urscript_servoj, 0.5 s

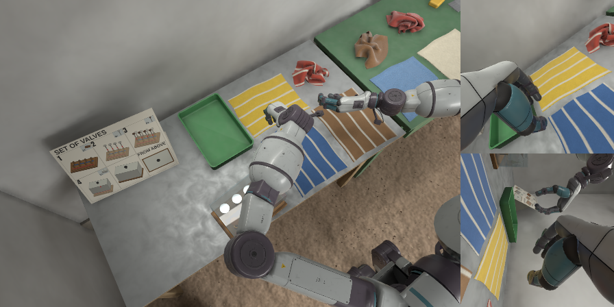R joints 129 68 -101 120 -2 -13 34, 804 -185 161, 89 8 -44, 9 93 35, 40, tips 21 28 153, 30 88 155, 6 88 154. L joints 147 40 -103 104 73 -67 63, 814 80 194, 0 0 -100, -99 12 0, 37, tips 22 -29 153, 30 -86 155, 6 -87 154. Torso joints 290. Base. Camera 386 539 1268, 37 -20 -91, -58 -81 -6
servoj([2.2432, 1.1865, -1.7661, 2.0945, -0.0284, -0.2246, 0.5915]) # right
rq_move(170) # right
set_thumb([0.021, 0.028, 0.153]) # right
set_index([0.030, 0.088, 0.155]) # right
set_middle([0.006, 0.088, 0.154]) # right
servoj([2.5630, 0.6923, -1.7983, 1.8156, 1.2823, -1.1672, 1.0930]) # left
rq_move(175) # left
set_thumb([0.022, -0.029, 0.153]) # left
set_index([0.030, -0.086, 0.155]) # left
set_middle([0.006, -0.087, 0.154]) # left
set_torso([0.290])
set_base([0.000, 0.000, 0.0000])

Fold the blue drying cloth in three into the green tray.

servoj([2.4046, 1.0866, -1.8839, 2.1199, 0.3346, -0.5142, 0.6371]) # right
rq_move(173) # right
set_thumb([0.021, 0.030, 0.153]) # right
set_index([0.030, 0.087, 0.154]) # right
servoj([2.5124, 0.7036, -1.8053, 1.8053, 1.2599, -1.1033, 1.0232]) # left
rq_move(176) # left
set_index([0.030, -0.087, 0.155]) # left
set_middle([0.006, -0.087, 0.155]) # left
